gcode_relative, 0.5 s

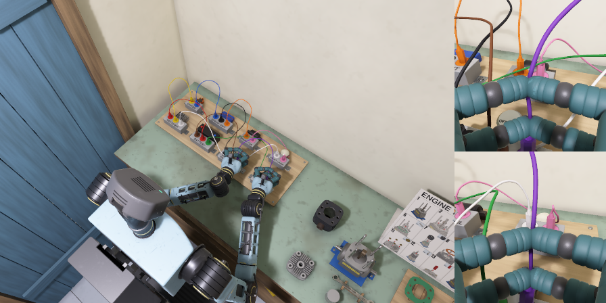R 596 -106 119, 94 25 -21, 26 -97 0, 0, tips 19 -4 109, 19 6 109, -19 5 110, -19 -5 110. L 596 52 119, 95 25 -21, 25 -97 0, 0, tips 19 4 109, 19 -6 109, -19 -5 110, -19 5 110. Base. Camera -46 -428 1408, 40 34 -85, 61 -79 -3

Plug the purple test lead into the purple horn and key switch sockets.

T1 G91 G1 X-4.5 Y2.5 Z-4.7
T2 G91 G1 X-6.1 Y0.5 Z-5.2
